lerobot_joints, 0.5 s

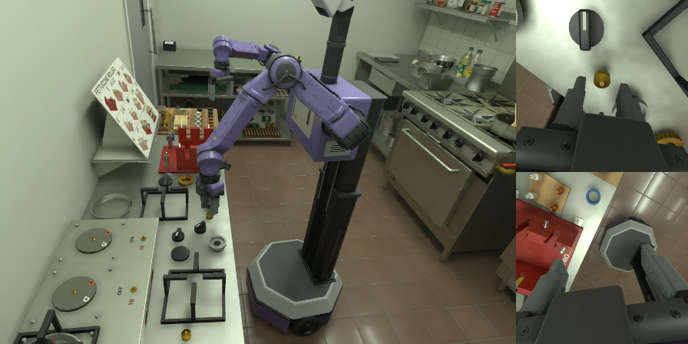R joints 155 84 43 124 60 125 -125, 385 -350 247, 0 0 -100, -87 -50 0, 94. L joints 132 -13 -1 99 28 -39 34, 507 194 46, 0 0 -100, 50 -86 0, 40. Torso joints 795. Base. Camera 622 1045 771, -26 -79 -55, -96 25 9
{"right_j1.pos": 154.5, "right_j2.pos": 84.1, "right_j3.pos": 42.5, "right_j4.pos": 123.9, "right_j5.pos": 60.0, "right_j6.pos": 125.5, "right_j7.pos": -125.5, "right_grip.pos": 100, "left_j1.pos": 132.3, "left_j2.pos": -12.8, "left_j3.pos": -1.2, "left_j4.pos": 99.4, "left_j5.pos": 28.0, "left_j6.pos": -38.9, "left_j7.pos": 33.8, "left_grip.pos": 43, "t1.pos": 794.7, "forward.pos": 0.0, "left.pos": 0.0, "turn_left.pos": 0.0}

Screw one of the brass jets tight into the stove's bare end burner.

{"right_j1.pos": 154.5, "right_j2.pos": 84.0, "right_j3.pos": 42.6, "right_j4.pos": 123.9, "right_j5.pos": 60.1, "right_j6.pos": 125.4, "right_j7.pos": -125.4, "right_grip.pos": 100, "left_j1.pos": 128.4, "left_j2.pos": -12.7, "left_j3.pos": -1.4, "left_j4.pos": 97.8, "left_j5.pos": 27.4, "left_j6.pos": -36.3, "left_j7.pos": 33.0, "left_grip.pos": 43, "t1.pos": 794.7, "forward.pos": 0.0, "left.pos": 0.0, "turn_left.pos": 0.0}
